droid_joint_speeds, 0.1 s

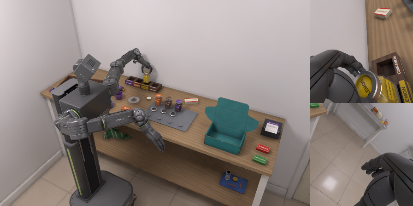R joints 124 26 -112 95 85 -67 71, 575 -65 311, 0 0 -100, 100 0 0, 81, tips 13 -10 103, 18 89 104, 3 90 105, -11 90 102, -24 88 86. L joints 98 124 -90 34 116 -75 -69, -14 804 161, 0 0 -100, -90 -43 0, 47, tips 13 -8 105, 20 -68 105, 5 -68 105, -8 -36 47, -18 -35 43. Torso joints 752. Base. Camera 1113 -963 1348, -41 69 -59, 87 50 -2

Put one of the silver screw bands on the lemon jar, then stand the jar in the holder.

[0.00, 0.00, 0.00, 0.00, 0.00, 0.00, 0.00, 0.00, 0.000, 0.000, 0.000, 0.000, 0.000, 0.000, 0.000, 0.000, 0.000, 0.000, 0.000, 0.000, 0.000, 0.000, 0.000, 0.19, -0.09, -0.15, -0.19, -0.03, 0.03, -0.13, 0.59, 0.000, 0.000, 0.000, 0.000, 0.000, 0.000, 0.000, 0.000, 0.000, 0.000, 0.000, 0.000, 0.000, 0.000, 0.000, 0.000, 0.000, 0.000, 0.00]
